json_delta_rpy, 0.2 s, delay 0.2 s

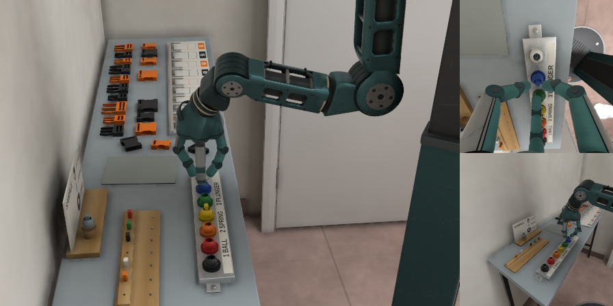R 348 116 62, 0 0 -100, -100 2 0, 23, tips 0 -20 152, 17 10 152, -17 10 152. Base. Camera -186 1033 738, 39 -77 -51, -89 -46 0

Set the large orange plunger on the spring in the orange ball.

{"arm": {"position": {"x": -1.7, "y": 50.6, "z": 0.2}, "grip": 0.16}}
